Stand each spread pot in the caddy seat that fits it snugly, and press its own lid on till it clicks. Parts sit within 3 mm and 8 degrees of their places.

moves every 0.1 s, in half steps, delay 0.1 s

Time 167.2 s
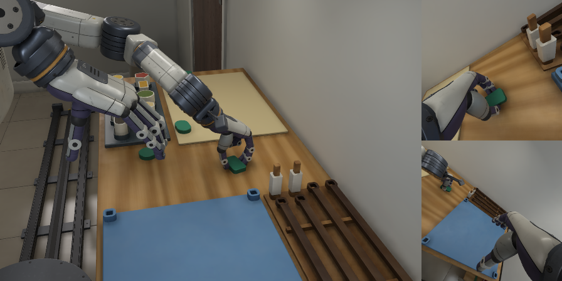C530 R468576375500600500598500521096t515488623i521606624m504606625r487607622l472604602e376536324 L517640463501600500411501454030t515476624i524431625m506431625r490460564l479461558e444580518

L498474502i498521493m499521491r500500497l501500497
L494448509r500500497
L486428519r500500497l500500498
L472422543500502500500r500500497l500500498e502458568
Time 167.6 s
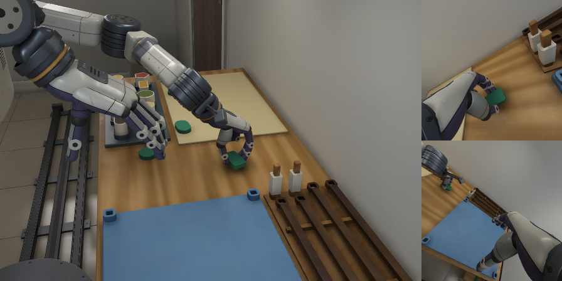C530 R468576375500600500598500521096t515488623i521606624m504606625r487607622l472604602e376536324 L516635464501600500411501454029t515475624i524431625m506431625r490460561l479461555e444578520

L456434564500506502500
L446454582500508502500r500499498l500499498
L440472589500508502500
L437490593500508502500e464492611
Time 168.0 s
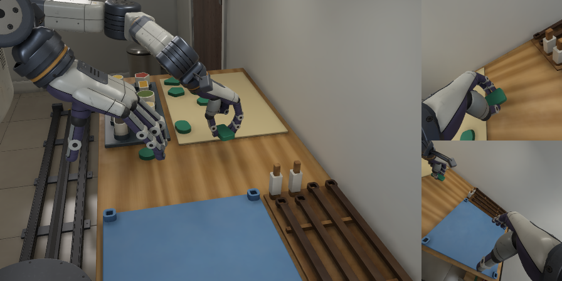C530 R468576375500600500598500521096t515488623i521606624m504606625r487607622l472604602e376536324 L507621477501600500410501457029t515475624i524431625m506431625r490460558l479460552e441572542

L435498594502508502500r500499499l500499499
L433502594502508502500
L433502594500508502500
L435502594500508502500r499499499l500499499e432496598
